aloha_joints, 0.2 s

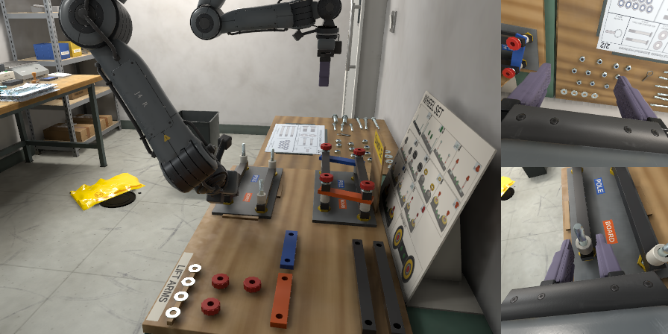R joints -29 18 -2 68 -69 -5 131, 73 -149 846, -1 82 -57, 100 1 0, 34. L joints -24 0 2 125 2 -101 -5, 292 262 1049, 0 0 -100, 0 100 0, 94. Torso joints 697. Base. Camera 298 -998 1267, -17 91 -38, 98 19 -1
[-0.415, -0.008, 0.039, 2.184, 0.043, -1.770, -0.081, 1.00, -0.498, 0.322, -0.038, 1.184, -1.198, -0.094, 2.283, 0.36, 0.697, 0.000, 0.000, 0.000]

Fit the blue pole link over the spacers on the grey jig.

[-0.415, -0.008, 0.038, 2.184, 0.043, -1.770, -0.081, 1.00, -0.548, 0.350, 0.003, 1.281, -1.235, -0.095, 2.337, 0.36, 0.697, 0.000, 0.000, 0.000]
